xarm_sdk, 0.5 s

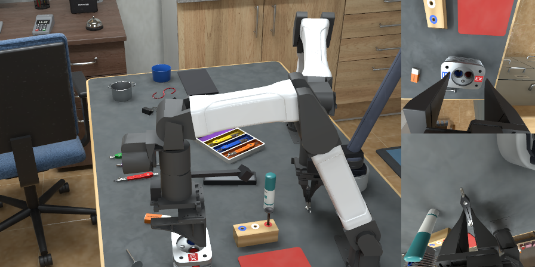R 129 89 41, 2 23 -97, -99 16 2, 12. L 399 298 121, -1 3 -100, 1 100 3, 75. Camera 451 1118 815, -6 -86 -50, -100 7 -1
right.set_servo_cartesian([129.0, 88.8, 40.9, 179.1, 13.6, -99.5])
right.set_gripper_position(140)
left.set_servo_cartesian([399.0, 297.7, 121.3, 178.4, -0.9, 179.4])
left.set_gripper_position(850)

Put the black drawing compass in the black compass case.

right.set_servo_cartesian([131.0, 31.2, 41.9, 179.4, 13.8, -119.0])
right.set_gripper_position(27)
left.set_servo_cartesian([399.0, 297.7, 121.3, 178.4, -0.9, 179.3])
